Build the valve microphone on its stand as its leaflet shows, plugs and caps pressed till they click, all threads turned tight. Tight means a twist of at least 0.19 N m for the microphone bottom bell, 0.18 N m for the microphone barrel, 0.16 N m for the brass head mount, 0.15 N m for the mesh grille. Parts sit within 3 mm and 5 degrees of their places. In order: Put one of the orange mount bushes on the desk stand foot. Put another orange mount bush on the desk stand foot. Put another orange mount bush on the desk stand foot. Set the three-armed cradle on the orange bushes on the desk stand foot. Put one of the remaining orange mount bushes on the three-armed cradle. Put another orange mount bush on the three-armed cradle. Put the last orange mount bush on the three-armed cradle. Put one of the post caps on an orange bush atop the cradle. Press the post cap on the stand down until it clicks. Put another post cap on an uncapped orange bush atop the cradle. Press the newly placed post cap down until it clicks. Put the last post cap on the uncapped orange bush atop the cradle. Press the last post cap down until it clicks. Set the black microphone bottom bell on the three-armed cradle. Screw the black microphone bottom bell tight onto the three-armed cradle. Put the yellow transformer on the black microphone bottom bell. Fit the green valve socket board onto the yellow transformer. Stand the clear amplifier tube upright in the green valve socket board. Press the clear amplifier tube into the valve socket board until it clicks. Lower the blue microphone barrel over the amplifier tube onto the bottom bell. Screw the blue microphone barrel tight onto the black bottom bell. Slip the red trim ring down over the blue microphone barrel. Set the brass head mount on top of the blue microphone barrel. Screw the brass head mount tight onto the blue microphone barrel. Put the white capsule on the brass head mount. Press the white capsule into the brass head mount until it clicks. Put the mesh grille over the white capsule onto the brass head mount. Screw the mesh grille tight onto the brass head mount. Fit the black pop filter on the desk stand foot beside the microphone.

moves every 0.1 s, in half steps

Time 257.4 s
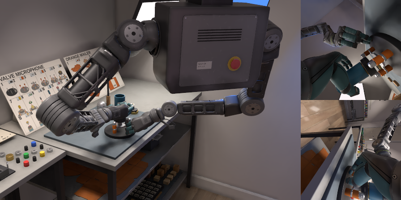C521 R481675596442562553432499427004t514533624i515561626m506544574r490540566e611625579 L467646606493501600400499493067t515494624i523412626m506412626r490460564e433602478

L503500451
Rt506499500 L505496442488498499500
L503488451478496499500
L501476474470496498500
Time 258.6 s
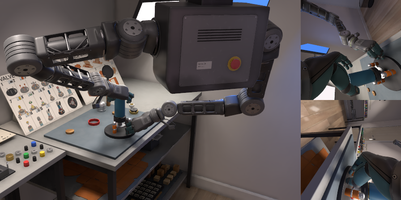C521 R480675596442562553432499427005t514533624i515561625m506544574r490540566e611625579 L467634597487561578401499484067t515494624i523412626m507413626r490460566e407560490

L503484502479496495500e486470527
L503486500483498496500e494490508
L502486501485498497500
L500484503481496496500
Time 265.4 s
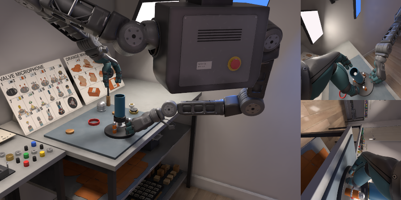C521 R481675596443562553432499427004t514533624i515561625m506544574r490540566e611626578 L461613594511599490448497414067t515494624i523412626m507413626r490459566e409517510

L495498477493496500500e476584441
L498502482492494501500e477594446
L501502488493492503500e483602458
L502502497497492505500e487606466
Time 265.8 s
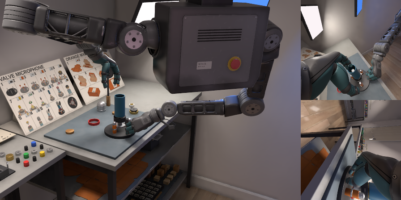C521 R481675596443562553432499427004t514533624i515561625m506544574r490540566e611626578 L460613591511598486452493412067t515494624i523413626m507413626r490460566e405536499

L507502505498490506500e493608483
L508500513500488507500e498606496
Ri502500501 L512498518501486508500e503604507
L514492525505486511500e508602520
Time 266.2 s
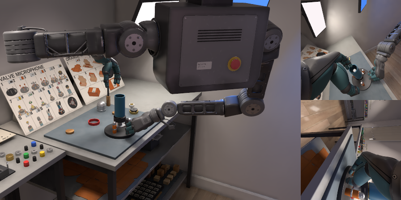C521 R480675596443562553431499427004t514533624i515561626m506544574r490540566e611626578 L461612593507599487460491409067t515494624i523413626m507413626r490459566e404557498

L516490529506484509500
L517486532507484507500
L517482532507484507500e515574540
Ri501501500 L517480532508484506500e519568543
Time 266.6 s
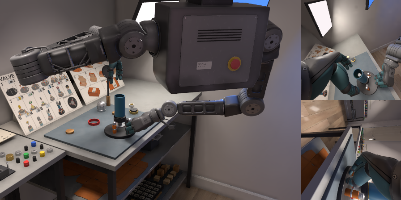C521 R480674596442562553432499427004t514532625i516560626m506544574r490540566e611626579 L464609600503600492471493404067t515494624i523412626m507413626r490460566e407574505

L516478529508486506500e517558542
L516478526508486506500e515544540
L515480520508488503500e516534536
L513482517506490502500e512528528
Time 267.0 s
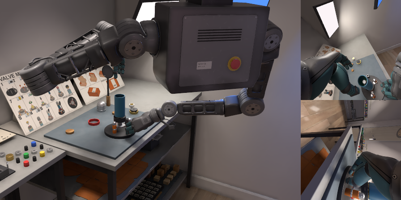C521 R480675596443562553432499427004t514533624i515561626m506544574r490540566e611626578 L466605605500600498481498402067t515494624i523412626m507413626r490460566e410584513

L509488511504492501500e509520521
Rt505499500 L507492507e507512515
L503498502502498501500
hold
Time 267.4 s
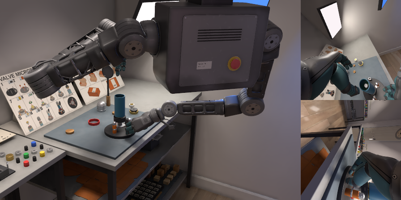C521 R480675596443562553432499427005t514533624i515561625m506544574r490540566e611625578 L468603607500600500485500401067t515494624i523412626m507413626r490459566e412587516

Ri501501500
L501500498
hold
L501506498500504500500
L501516498500510500500
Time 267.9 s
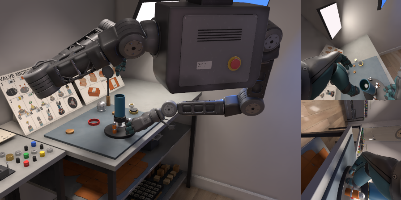C521 R480675596443562553432499427005t514533624i515561625m506544574r490540566e611625579 L468604607499600500484500401067t515494624i523412626m507413626r490459566e412587516

L501528498500520500500
Rt506499501 L500540497500530500500
L500546497500536500500
L501550498500538500500
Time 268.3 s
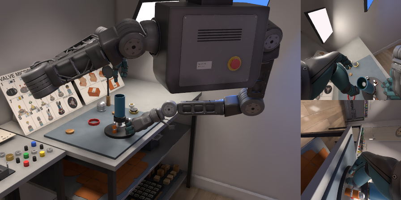C521 R481675596443562553431499427004t514533624i515561625m506544574r490540566e611625579 L468612607499600500463500407067t515494624i523412626m507413626r490459566e411586511

L500550500500538500500
L500552500501538498500
L501550498500536497500
L502546497498534499500
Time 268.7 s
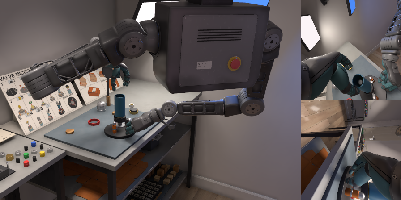C521 R481675596443562553431499427004t514533624i515561625m506544574r490540566e611626578 L468622608500600500440500420067t515494624i523412626m507413626r490459566e411586510

L501536498500528500500
Ri502499501 L501526498500520500500
L501514498500510500500
L501506498500504500500
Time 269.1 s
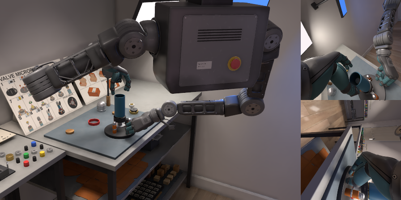C521 R480674596443562553432499427004t514533624i516560626m506544574r490540566e611626578 L468626607500600500431500428067t515494624i523412626m507413626r490459566e412588510

hold
hold
Ri501501500
Rt505499501
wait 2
L500504500
L500522500
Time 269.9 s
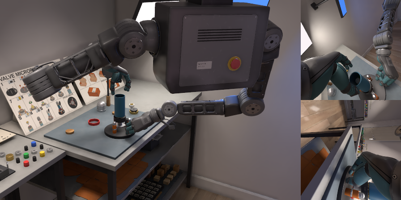C521 R481675596443562553431499427004t514533625i515561626m506544574r490540566e611626578 L468626608500600501430500428067t515494624i523412626m507413626r490460566e412588510

L498540499
Rt505498500 L498546499500498500500
L498540499
L501524498
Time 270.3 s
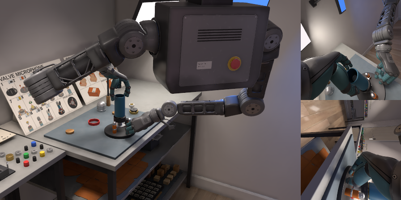C521 R480675596443562553431499427004t514533624i515561625m506544574r490540566e611626578 L467634608500600501431500428067t515494624i523412626m507413626r490459566e414590509

hold
hold
hold
L503502500500458500500e532546476
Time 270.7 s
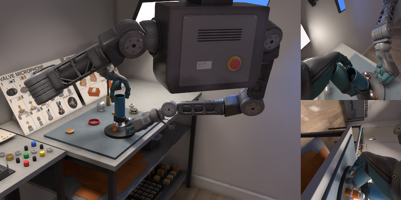C521 R480675596442562553432499427005t514533624i515561625m506544574r490540566e611625579 L467635608500600501432500426067t515494624i523413626m507413626r490459566e414591509

L503502500499414502500e558578460
L505504496498390499500
L500498500500386500500e574580486
L500498500502386501500
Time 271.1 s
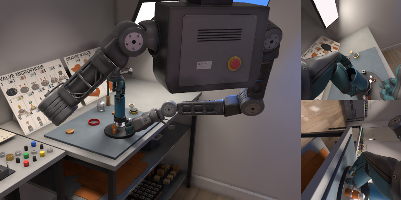C521 R480675596442562553432499427005t514532624i515560625m506544574r490540566e611625579 L467636608501600500501500400067t515494624i523412626m507413626r490459566e426606503

L503498500502386501500
L502498501500388503500
L502498501500394503500
Rt505500501 L503498500500430503500
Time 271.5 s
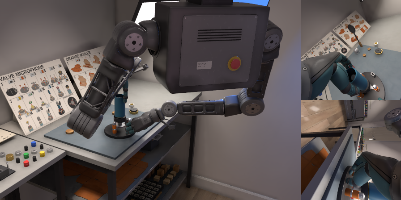C521 R480675596442562553432499427005t514533624i515561625m506544574r490540566e610625579 L467636608500600501568500427067t515494624i523412626m507413626r490459566e446622511

hold
L500500497499494502500
hold
hold
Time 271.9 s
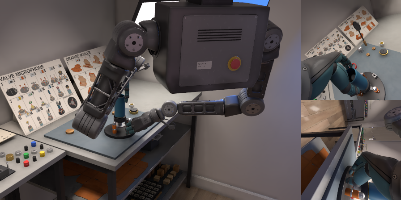C521 R481675596443562553431499427004t514533625i515561626m506544574r490540566e611626578 L467635608500600501573501431067t515494624i523412626m507413626r490459566e450623514

Lt500495500i500504500m500505500
Rt506498500
Lt500495500i500504500m500505499
Lt500496500i500504500m500506499
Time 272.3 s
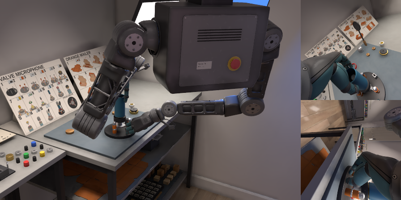C521 R480675596443562553432499427005t514533624i515561625m506544574r490540566e611626578 L467635608499600500572501431056t515489624i523417626m507418625r490459566e450623514

Lt500496500i500505500m500505500
Lt499496500i500505500m500505500
Lt499496500i500505500m500505500
Lt500496500i500505500m500501500
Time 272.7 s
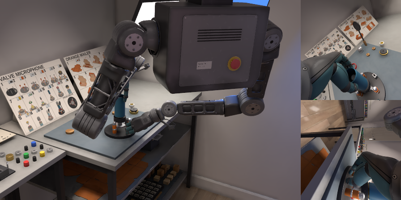C521 R480675596442562553432499427005t514533624i515561625m506544574r490540566e611625579 L467635608499600500572501431047t515485625i523423626m507423625r490459566e450623514

Lt500501500i500505500m500499500
Li500502500
Lt500494499i500503499m500505499
Rt506500500 Lt501486498i500506499m500508498r500500497
L501502498500508500500t501481497i499509498m500509498
L501502498498544499500t501483497r500500497
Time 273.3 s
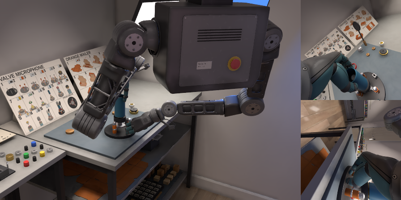C521 R480675596442562553432499427005t514533624i515561625m506544574r490540566e611625579 L467635608499600501571501430044t515483624i524425625m507424625r490459563e449623514

Ri502501500 L500502497498584499500t501483497i499510498m499510498r500500497e418452449
L498502496501606498500
Rt506500501 L501502496501612498500r500500497
L501502496501612498500
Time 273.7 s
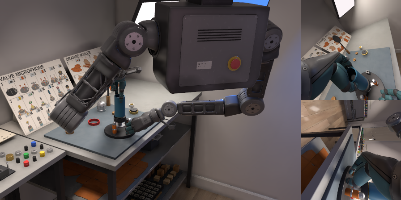C521 R480675596442562553432499427005t514533624i516561625m506544574r490540566e611625579 L467636608499600500513500401043t516483624i524426625m506425625r490459560e432611504

L500502497500612497500t499482497m500508498r500499497
L500502497500610497500
L498502499500608497500e458452534
Rt505498501 L498502499500608500500r500499499
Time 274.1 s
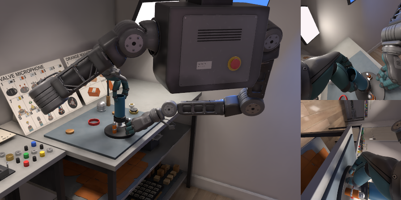C521 R481675596443562553431499427004t514534624i516562625m506544574r490540566e611625578 L467635608500600500440500420043t516483624i524426625m506425625r490458557e418596507

Ri501499501 L498502499500610500500
L500502500500612500500
L500502500500612497500
L500502500498614499500
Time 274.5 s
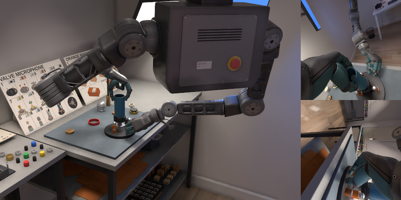C521 R480675596443562553431499427004t514533625i515560626m506544574r490540566e611625578 L467636608500600501401500484043t516483624i524426625m506425625r490458557e418597522

L500502500498614499500
Ri501500500 L502502501500614500500
Rt505499500 L502502501500608500500e510466593
L500502500499574502500e498460565
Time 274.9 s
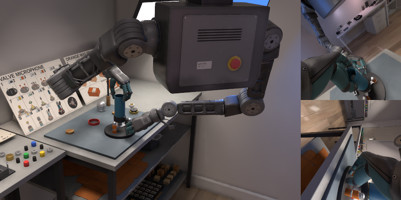C521 R481675596443562553431499427004t514533625i515561626m506544574r490540566e611625578 L468636608501600501419500558043t516483624i524426625m506425625r490458557e422595541

Rt506498500
Lt498482497i499509499m501509498r500499499
Ri501501500
Lt499486498i499507499m500507498
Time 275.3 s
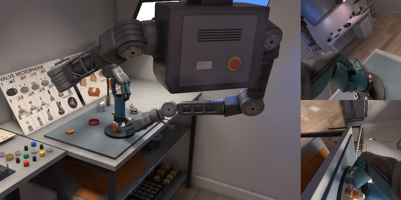C521 R480675596442562553432499427005t514532624i516560625m506544574r490540566e611625579 L467636608500600501427500569043t514483624i524426625m507424625r490457556e422592545

Lt500495499i500503499m499503499e496494502
Rt505499500 L501502498500498500500t501501500i500499500m499500500r500501501
L501502498500492500500t501503500i500497500m500497500e488484496
L501502498500480500500t501505500i500495500m500496500e484484488
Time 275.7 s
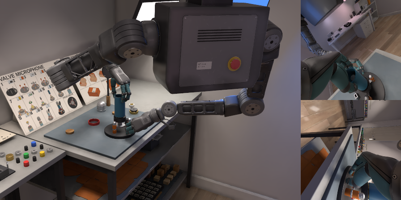C521 R480675596442562553432499427005t514532624i515561625m506544574r490540566e611626579 L467636608500600500426500567047t514485624i524424625m506423625r490457556e421591544

L500500500500448500500t501505500i500493500m500495500r500501504
Rt506500501 L501502498500416500500t500503500i500496500r500502506
L501500496500396500500t500501500r500502506e471500410
L502500497500392500500r500501505
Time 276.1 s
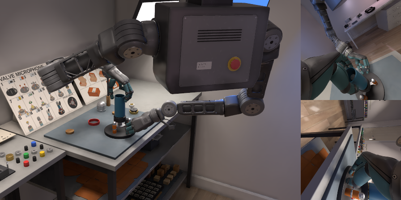C521 R480675596442562553432499427005t514533624i515561625m506544574r490540566e611626579 L467636608499600500403499522056t515489624i524418625m506418625r490460562e415589533

L501500498501392498500t500499500
L501502498501392498500r500500502
L501502498501396498500
L502500497501400498500r500500501e489478433
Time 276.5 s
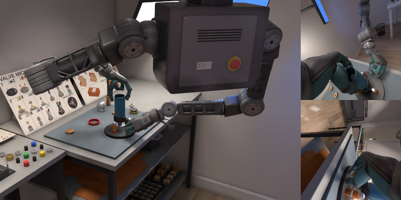C521 R480675596443562553432499427004t514533624i515561625m506544574r490540566e611626579 L467636608499600500414499449056t515488624i524418625m506418625r490460565e410584516

L504500498500400500500e510518441
L507502497500400500500e538566446
L506502499500396500500e554586460
L500500500502392501500
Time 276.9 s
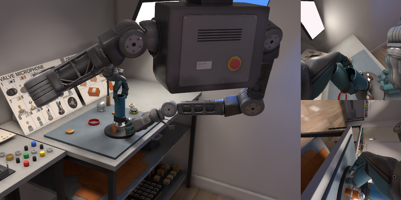C521 R480675596443562553432499427004t514533624i515561625m506544574r490540566e610625578 L468636608500600500467500406056t515488624i524418625m506418625r490460566e416594505

L499500502502390501500
L500500500500390500500
L501500498499390502500
L503500500499392502500
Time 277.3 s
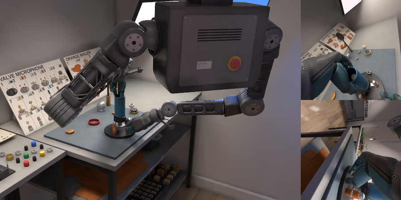C521 R480675596443562553431499427004t514533624i515561625m506544574r490540566e610625578 L467636608501600501542501409056t515488624i524418625m506418625r490460566e431611509

L504500498499418502500
L504502498497458500500
hold
Ri501499501
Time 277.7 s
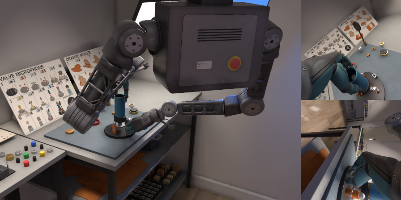C521 R480675596443562553432499427004t514533624i515561625m506544574r490540566e611625579 L467635608500600501573500431056t515488624i524418625m506418625r490460566e442619515

L502502497499500502500
hold
Lt500495500i500505500m500505500
hold
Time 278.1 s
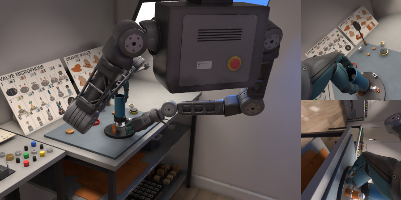C521 R480674596442562553432499427004t514532625i515560626m506544574r490540566e611625579 L467636608500600501573501431054t515487624i524419625m506419625r490460566e442619516

Ri501501500 Lt500495500i500505500m500505500
Lt500496500i500505500m500505500
Rt506500500i501502500 Lt500501500i499500500m500505500
Lt500496500i499502500m500502500
Lt501488498i499505499m500503498r500500497
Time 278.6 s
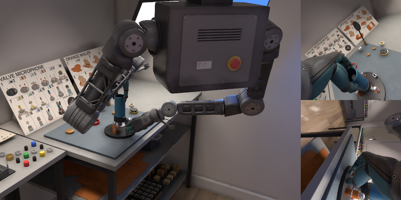C521 R480675596442562553432499427004t514533624i515561625m506544574r490540566e611625579 L467635608500600501573501431046t515484624i523424626m506424626r490460566e442619516

Lt501481497i500508499m500506498
L501502498500510500500t501483497m500507498r500500497
L500502500500548500500t501482497i499510499m500509498r500500497
L498502499498588499500t501483497r500500497
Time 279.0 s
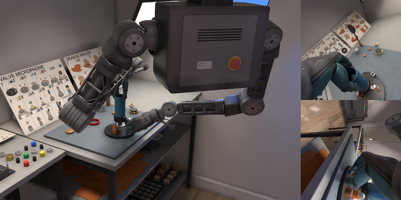C521 R480675596442562553432499427004t514533624i515561625m506544574r490540566e610625579 L467636608500600500556501417043t515482624i524424626m506425625r490460561e439617513

L500502497498608499500r500500497e399416445
L502502497501612498500
L502504497501612498500r500499497
L501504496500610497500
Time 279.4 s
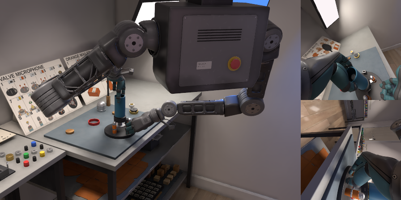C521 R480675596442562553432499427005t514533624i515561625m506544574r490540566e611625579 L467636608499600500482500402043t515482624i524424626m506425625r490459558e420599505

L501502498500608497500e438408522
L500502497500604497500r500499499e448416542
L497504498500600500500e468444551
L500504497500598500500
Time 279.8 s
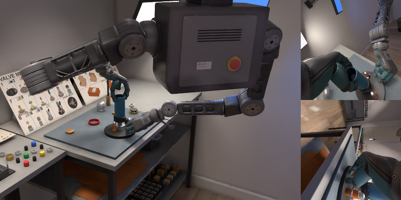C521 R480675596442562553432499427004t514533624i515561625m506544574r490540566e611626579 L467636608499600501421500438043t516482624i524424626m506425625r490458557e410584512

L501504498498602499500r500499499
L502504497498606499500
L501504498498610499500
L502504497497612500500
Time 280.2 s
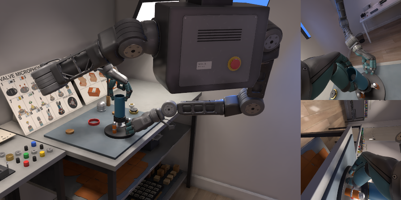C521 R480675596442562553432499427004t514533624i515561625m506544574r490540566e611626579 L467636608500600501400500508043t515482624i524424626m506425625r490457556e414589526

L501504498499614502500
L500502497499614502500e533500595
L500502497499586502500
L500502497499542502500
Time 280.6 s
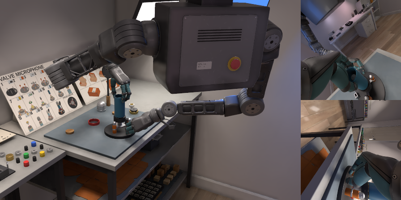C521 R480675596442562553432499427004t514533624i515561625m506544574r490540566e611626579 L467636608500600501427500568043t515482624i524424626m506425625r490457556e420590544

Lt500482496e502494511
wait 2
Lt500483497i499509498m500508498
Ri502500500 Lt500492499i500504499m500504499
L501502498500498500500t501500500i500499500m500499500
